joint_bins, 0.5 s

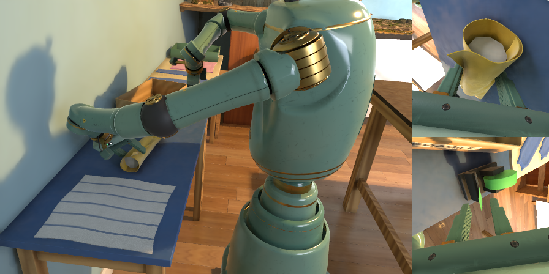R joints 100 56 -113 129 119 -141 -51, 381 -361 132, 1 -62 -78, 2 -78 62, 30. L joints 75 14 -81 46 146 -106 -25, 510 62 36, -49 -50 -71, 84 -5 -54, 50. Torso joints 265. Base. Camera 212 940 555, 8 -89 -44, -99 -12 6

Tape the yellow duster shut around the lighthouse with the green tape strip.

124 131 130 126 122 130 123 1 128 128 128 128 128 128 128 94 128 128 128 128
